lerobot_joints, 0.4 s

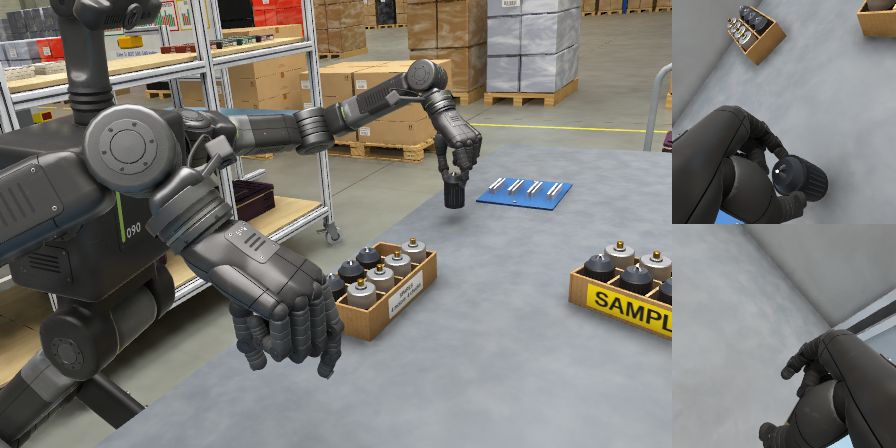R joints 112 73 -84 109 -101 78 -143, 500 -351 162, 0 0 -100, 100 0 0, 32, tips 15 14 124, 15 79 125, 7 43 74, -10 40 66, -21 39 59. L joints 73 62 -42 77 93 -83 -34, 549 407 94, 0 0 -100, -71 70 0, 21, tips 15 -21 124, 15 -72 125, 6 -43 68, -10 -40 60, -21 -40 55. Torso joints 216. Base. Camera 696 -742 456, -32 88 -36, 95 31 -9
{"right_j1.pos": 111.8, "right_j2.pos": 72.8, "right_j3.pos": -84.1, "right_j4.pos": 109.2, "right_j5.pos": -101.1, "right_j6.pos": 77.6, "right_j7.pos": -142.9, "right_grip.pos": 33, "right_thumb_x.pos": 14.6, "right_thumb_y.pos": 14.4, "right_thumb_z.pos": 124.4, "right_index_x.pos": 15.0, "right_index_y.pos": 78.9, "right_index_z.pos": 125.5, "right_middle_x.pos": 6.6, "right_middle_y.pos": 43.2, "right_middle_z.pos": 73.8, "right_ring_x.pos": -9.8, "right_ring_y.pos": 40.2, "right_ring_z.pos": 65.9, "right_little_x.pos": -21.2, "right_little_y.pos": 38.7, "right_little_z.pos": 59.3, "left_j1.pos": 73.0, "left_j2.pos": 61.8, "left_j3.pos": -41.7, "left_j4.pos": 77.3, "left_j5.pos": 93.5, "left_j6.pos": -82.8, "left_j7.pos": -34.2, "left_grip.pos": 22, "left_thumb_x.pos": 15.3, "left_thumb_y.pos": -21.2, "left_thumb_z.pos": 124.1, "left_index_x.pos": 14.7, "left_index_y.pos": -71.9, "left_index_z.pos": 124.8, "left_middle_x.pos": 6.1, "left_middle_y.pos": -43.4, "left_middle_z.pos": 68.2, "left_ring_x.pos": -9.5, "left_ring_y.pos": -40.3, "left_ring_z.pos": 60.4, "left_little_x.pos": -20.6, "left_little_y.pos": -39.7, "left_little_z.pos": 54.8, "t1.pos": 215.5, "forward.pos": 0.0, "left.pos": 0.0, "turn_left.pos": 0.0}

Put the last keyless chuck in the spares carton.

{"right_j1.pos": 111.8, "right_j2.pos": 72.8, "right_j3.pos": -84.2, "right_j4.pos": 109.2, "right_j5.pos": -101.1, "right_j6.pos": 77.5, "right_j7.pos": -142.9, "right_grip.pos": 33, "right_thumb_x.pos": 14.6, "right_thumb_y.pos": 14.5, "right_thumb_z.pos": 124.4, "right_index_x.pos": 15.0, "right_index_y.pos": 79.1, "right_index_z.pos": 125.5, "right_middle_x.pos": 6.6, "right_middle_y.pos": 43.5, "right_middle_z.pos": 73.0, "right_ring_x.pos": -9.9, "right_ring_y.pos": 40.1, "right_ring_z.pos": 65.9, "right_little_x.pos": -20.8, "right_little_y.pos": 38.8, "right_little_z.pos": 59.2, "left_j1.pos": 80.3, "left_j2.pos": 59.5, "left_j3.pos": -41.3, "left_j4.pos": 83.6, "left_j5.pos": 93.0, "left_j6.pos": -89.4, "left_j7.pos": -24.2, "left_grip.pos": 7, "left_thumb_x.pos": 16.4, "left_thumb_y.pos": -40.5, "left_thumb_z.pos": 119.1, "left_index_x.pos": 17.2, "left_index_y.pos": -53.6, "left_index_z.pos": 120.3, "left_middle_x.pos": 6.1, "left_middle_y.pos": -43.4, "left_middle_z.pos": 63.7, "left_ring_x.pos": -10.5, "left_ring_y.pos": -41.1, "left_ring_z.pos": 57.1, "left_little_x.pos": -20.8, "left_little_y.pos": -40.1, "left_little_z.pos": 52.5, "t1.pos": 215.7, "forward.pos": 0.0, "left.pos": 0.2, "turn_left.pos": 0.0}
